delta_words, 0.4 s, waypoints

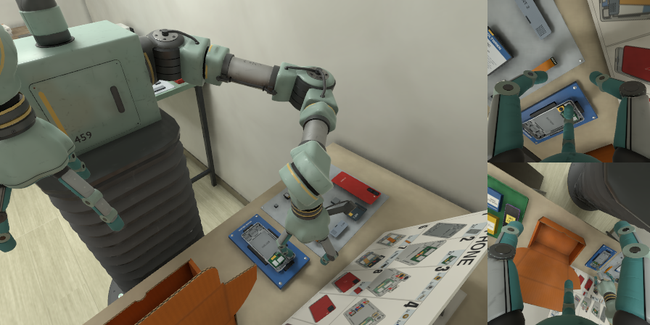R -273 310 254, 0 100 0, 75 0 67, 142, tips 0 -82 147, 71 41 147, -71 41 147. L 128 572 338, 14 99 2, 64 -7 -76, 73, tips 0 44 146, 39 -22 146, -39 -22 147. Base. Camera 608, -3 66 75, 100 4 0

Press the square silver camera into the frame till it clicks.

R left 1 L right 2 down 23 tipaway 0 open 1t500499500i500500500m499500500 B500500500
